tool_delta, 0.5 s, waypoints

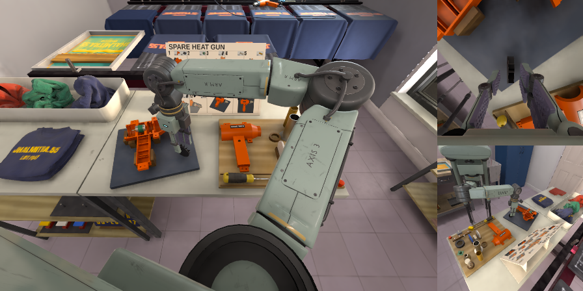R -130 451 387, 1 100 -1, 42 0 91, 35. Base. Head 20 50. Camera 536, 0 77 64, 100 0 0

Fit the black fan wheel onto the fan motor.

R500500506500500500500 B500500500
